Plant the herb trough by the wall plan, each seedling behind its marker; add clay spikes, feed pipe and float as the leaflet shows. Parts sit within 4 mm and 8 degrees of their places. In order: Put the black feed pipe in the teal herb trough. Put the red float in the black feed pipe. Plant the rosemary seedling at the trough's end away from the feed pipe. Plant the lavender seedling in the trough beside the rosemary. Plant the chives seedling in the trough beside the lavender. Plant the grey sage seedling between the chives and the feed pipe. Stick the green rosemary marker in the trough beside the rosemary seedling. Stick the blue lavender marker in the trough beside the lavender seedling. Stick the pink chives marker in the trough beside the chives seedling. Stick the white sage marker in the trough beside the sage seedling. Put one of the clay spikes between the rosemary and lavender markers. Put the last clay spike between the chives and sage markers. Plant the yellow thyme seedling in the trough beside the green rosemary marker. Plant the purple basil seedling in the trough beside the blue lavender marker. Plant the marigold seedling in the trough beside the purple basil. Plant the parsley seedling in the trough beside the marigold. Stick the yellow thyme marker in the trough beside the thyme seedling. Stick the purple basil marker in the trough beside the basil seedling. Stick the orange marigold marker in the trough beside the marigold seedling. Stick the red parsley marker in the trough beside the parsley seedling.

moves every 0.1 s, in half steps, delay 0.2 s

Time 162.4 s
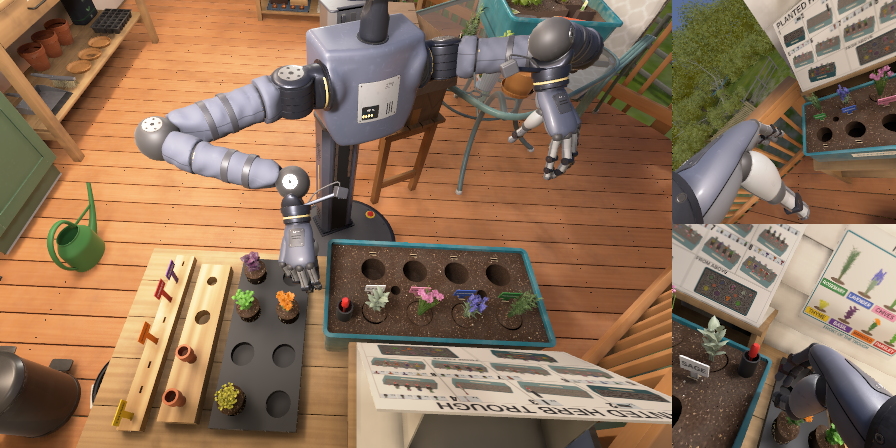C555 R492677334522594474492475403014t515533624i524562625m506561625r490540566l478539559e408631395 L609627387500600500459500591096t515512623i521394624m504394625r487393622l472396602e655608461

R402518470506500513500
R402516466506502513500
R407516463506502513500e489506531 Le500498500
R409516459506500513500
R410516453506500513500
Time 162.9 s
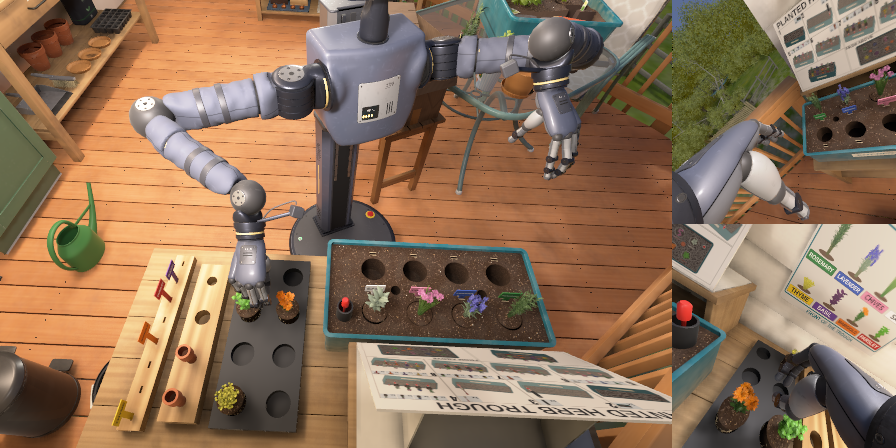C555 R464682326510597480495480402014t515533624i524562625m506561625r490540566l478539559e399631412 L609627387500600500459500591096t515512623i521394624m504394625r487393622l472396602e655608461

R411518451506500513500
R413516447504500513500
R418516446504502513500
R425514447504502513500
R435512453504500511500
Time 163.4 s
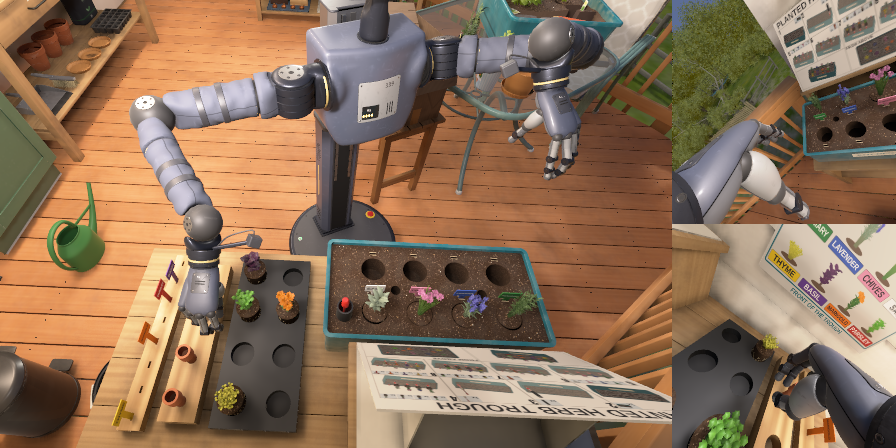C555 R440687313499599485497485401014t515533624i524562625m506561625r490540566l478539559e399631413 L609627387500600500459500591096t515512623i521394624m504394625r487393622l472396602e655608461

R448510461
R458508469499500504500
R471504479
R486502488
R495500493
